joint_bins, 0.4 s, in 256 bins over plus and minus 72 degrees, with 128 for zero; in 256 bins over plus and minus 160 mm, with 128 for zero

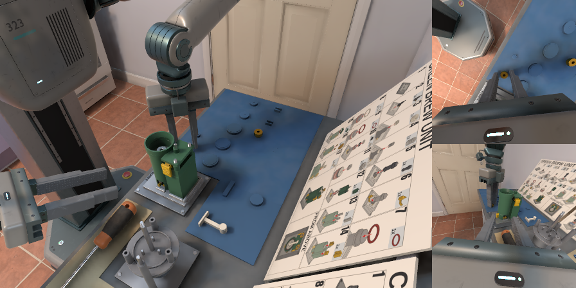R joints 72 87 -94 141 -59 11 -52, 435 -191 99, 39 86 -34, 91 -42 0, 46. L joints 103 20 -107 121 -85 74 50, 461 28 24, 0 0 -100, 76 65 0, 33. Torso joints 621. Camera 808 -386 538, -38 61 -70, 87 49 -4

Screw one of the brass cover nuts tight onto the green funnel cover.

128 128 128 128 128 128 128 91 128 128 128 128 127 128 128 28 128
